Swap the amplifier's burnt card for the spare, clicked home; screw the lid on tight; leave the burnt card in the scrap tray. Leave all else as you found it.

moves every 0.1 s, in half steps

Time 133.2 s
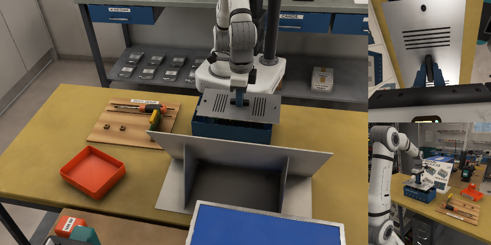C542 R534672467500600500525500597014e532585557

R617498470
R622498469
R622498470
R624500469
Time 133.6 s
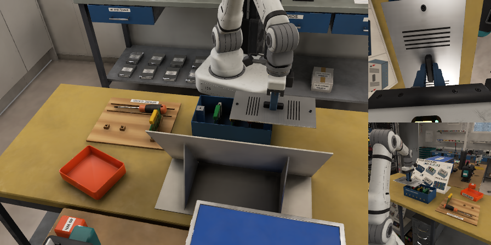C542 R557672462499600500525500597014e540588550

R625500468
R624500469
R624500469
R617508470
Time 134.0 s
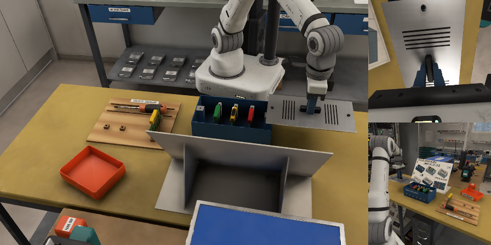C542 R586673454499600500525500597014e551594540

R585542477
R545582487
R515602494
R504598498
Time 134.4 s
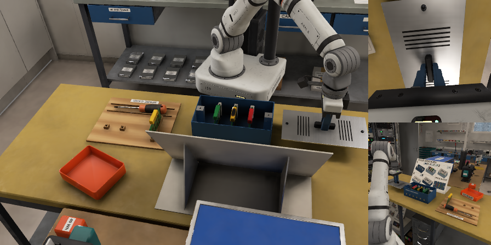C542 R595687452499600500525500597014e558601533

R500572500
R498546501
R498526501
R498520501500500500520
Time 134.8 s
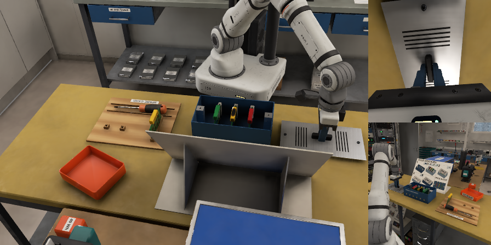C542 R595699452500600500524500597014e559603530

hold
hold
hold
hold
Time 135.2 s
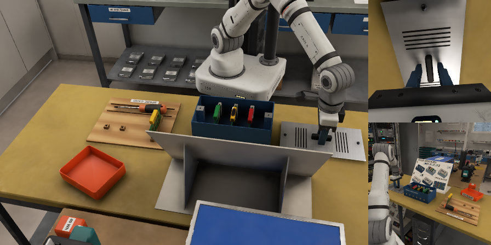C542 R595700452500600500524500597034e560604530

hold
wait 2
R499476503
R495452503500494500500
R472432508500474500500
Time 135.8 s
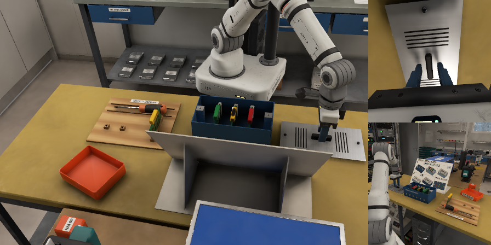C542 R595695452500600500523500597034e559602531

R447426515500454500500
R428424518500440500500
R421426521500432500500
R413438523500430500500
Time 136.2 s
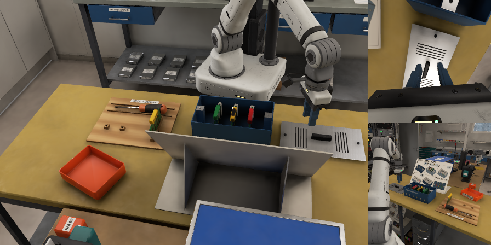C542 R583682455500600499489501599034e551594540

R403450526501430502500
R392466528501430502500
R386478529501430502500
R380486530501430502500
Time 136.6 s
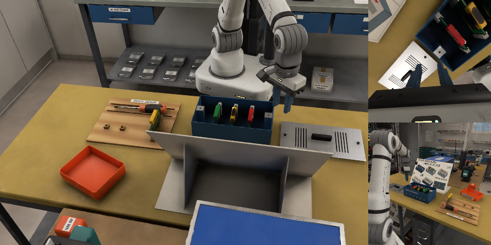C542 R559672461501600500437501578034e541588549

R379488532501430502500
R383490530501432502500
R391492528501436502500
R415494523499450503500
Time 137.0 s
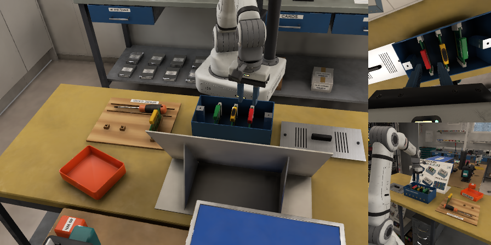C542 R535670467501600500408501539034e533585557

R442496515499468503500
R472498506501484502500
hold
hold
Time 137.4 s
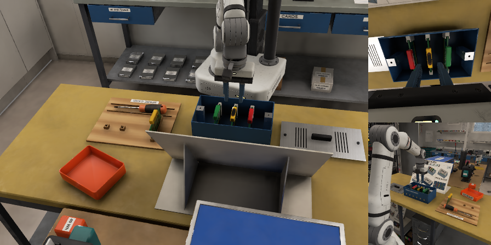C542 R527669469500600500403500524034e531584558

hold
R501516502
R500536500
R500548500
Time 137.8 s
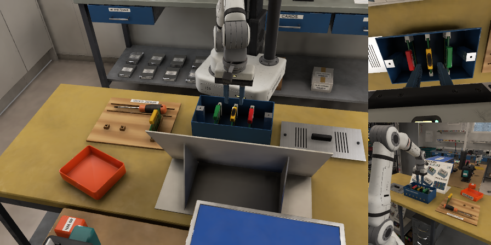C542 R527673469500600500403500524034e531585557

R500550500
R500546500
R502540499
R502534499
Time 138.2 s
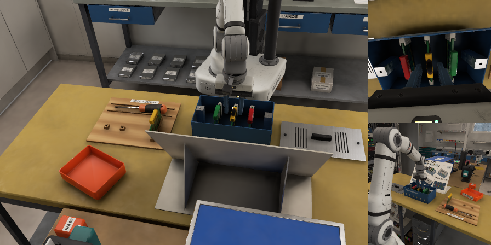C542 R527682469500600500403500525034e531586554

R501528502
R500518500
R500506500
hold
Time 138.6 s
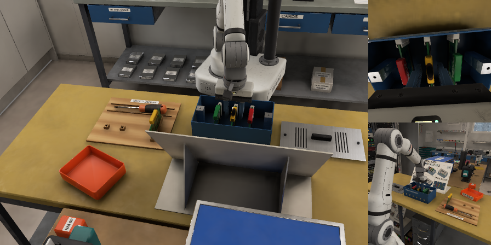C542 R527687469500600500403500525034e531587552

R500498500500500500466
hold
hold
hold
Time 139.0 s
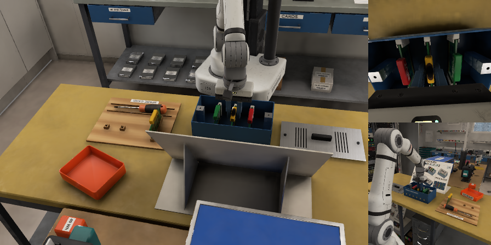C542 R527687469500600500403500525015e531587552

hold
hold
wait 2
R500492500
R500484500
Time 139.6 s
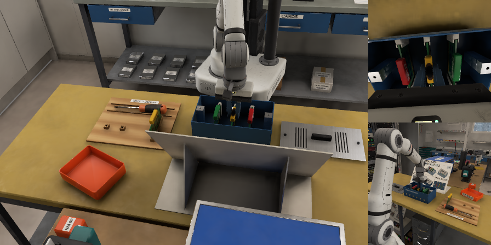C542 R527686469500600500403500525013e531587553

R500472500
R501468502
R501454502
R500438500
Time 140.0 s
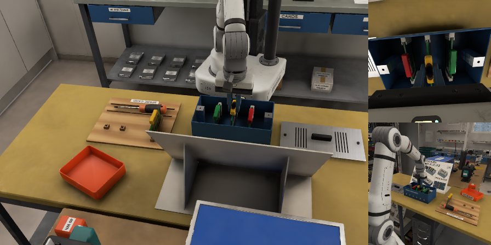C542 R527679469500600500403500525013e531586555

R500422500
R491420500498496501500
R454438502496484509500
R410462505494470519500
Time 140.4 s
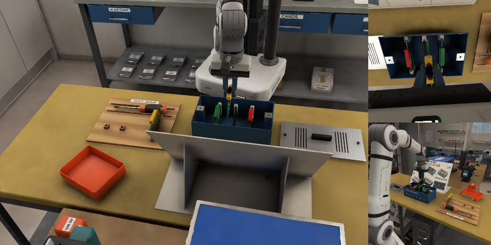C542 R521663469496600498402496517013e531584561

R376484505492460527500
R361498503491454530500
R357504503489452531500
R355506500489450531500
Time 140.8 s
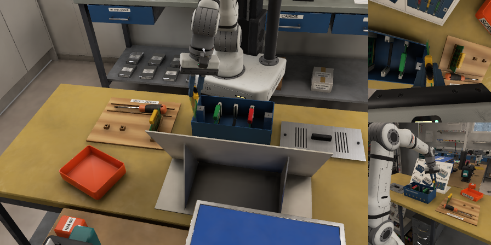C542 R493663469479597486404477485013e527583565

R357508490489452531500
R360512479489454531500
R363516464490458528500
R368520452489460526500
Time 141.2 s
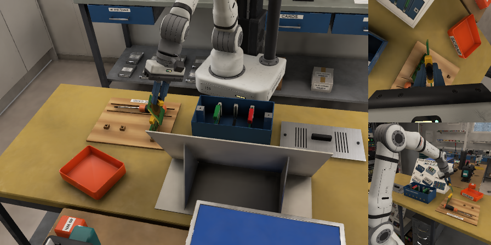C542 R464665464468590471419458458013e521584563

R375526439490464523500
R381530429492468523500
R386532422492470520500
R389532418492470520500
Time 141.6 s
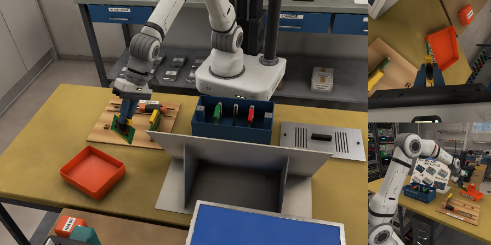C542 R442671451464584460436446445013e509591550

R393532421491472518500
R400530426491474518500
R423524444494480514500
R450516461496486509500
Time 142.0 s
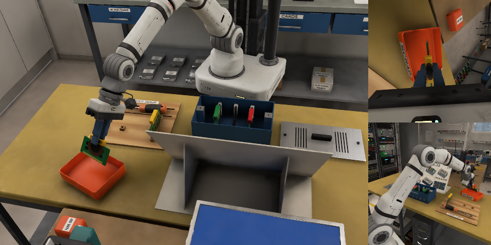C542 R421677435463578449454437437013e496602538

R475506479
hold
hold
hold
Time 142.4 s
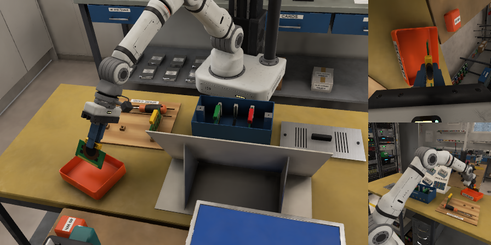C542 R419678434464577447456436437013e493604536

hold
R498514492
R493528483
R490544473
